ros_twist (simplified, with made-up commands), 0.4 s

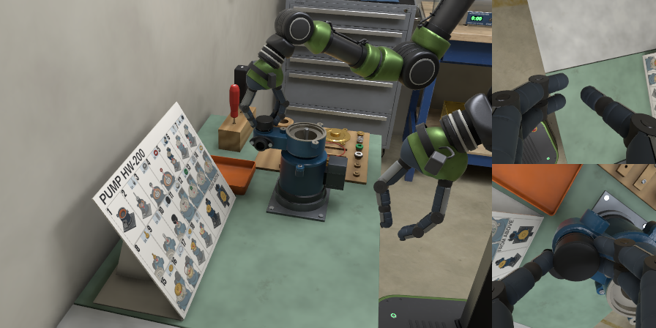R 618 -39 212, -1 0 -100, -88 -47 1, 36, tips 0 -26 145, 12 27 146, -12 28 147. L 399 457 293, 34 25 -91, 87 -45 20, 13, tips 0 15 145, 12 -14 147, -12 -15 147. Base. Camera 590 1042 740, 5 -85 -52, -100 -7 2

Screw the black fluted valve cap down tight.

right_twist: {linear: {x: -0.003, y: 0.000, z: 0.001}, angular: {x: 0.00, y: 0.01, z: 1.06}}
right_gripper: {position: 0.043}
right_thumb: {thumb_x: 0.000, thumb_y: -0.037, thumb_z: 0.009}
right_index: {index_x: 0.000, index_y: 0.033, index_z: 0.007}
right_middle: {middle_x: 0.000, middle_y: 0.038, middle_z: 0.008}
left_twist: {linear: {x: 0.000, y: 0.000, z: 0.000}, angular: {x: 0.00, y: 0.00, z: 0.00}}
left_gripper: {position: 0.012}
left_thumb: {thumb_x: 0.000, thumb_y: 0.000, thumb_z: 0.000}
left_index: {index_x: 0.000, index_y: 0.000, index_z: 0.000}
left_middle: {middle_x: 0.000, middle_y: 0.000, middle_z: 0.000}
cmd_vel: {linear: {x: 0.000, y: 0.000}, angular: {z: 0.000}}
